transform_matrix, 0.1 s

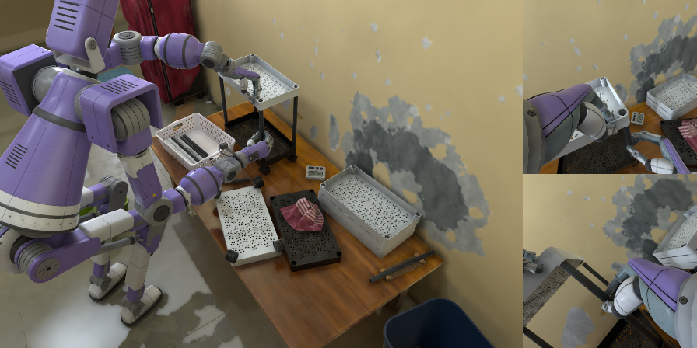R 614 -288 219, 91 42 -4, 42 -90 12, 10, tips 14 33 124, 19 59 125, 4 57 125, -12 54 120. L 626 -253 353, -10 -32 -94, -90 44 -5, 0, tips 15 -37 124, 21 -49 125, 4 -49 124, -11 -48 120. Base. Camera -369 -972 1164, 59 42 -69, 56 -83 -3
right matrix: -0.015 0.424 0.905 0.614 0.121 -0.898 0.423 -0.288 0.993 0.115 -0.038 0.219; gripper: 0.010; thumb: 0.014 0.033 0.124; index: 0.019 0.059 0.125; middle: 0.004 0.057 0.125; ring: -0.012 0.054 0.120
left matrix: -0.428 -0.898 -0.101 0.626 -0.840 0.437 -0.321 -0.253 0.332 -0.052 -0.942 0.353; gripper: 0.000; thumb: 0.015 -0.037 0.124; index: 0.021 -0.049 0.125; middle: 0.004 -0.049 0.124; ring: -0.011 -0.048 0.120
base: 0.000 0.000 0.000

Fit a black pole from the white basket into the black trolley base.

right matrix: -0.015 0.424 0.905 0.614 0.119 -0.898 0.423 -0.288 0.993 0.114 -0.037 0.216; gripper: 0.000; thumb: 0.015 0.059 0.113; index: 0.019 0.047 0.120; middle: 0.005 0.047 0.120; ring: -0.011 0.052 0.119
left matrix: -0.430 -0.897 -0.102 0.626 -0.839 0.439 -0.322 -0.253 0.333 -0.053 -0.941 0.352; thumb: 0.019 -0.067 0.109; index: 0.018 -0.024 0.110; middle: 0.005 -0.046 0.122; ring: -0.011 -0.047 0.120
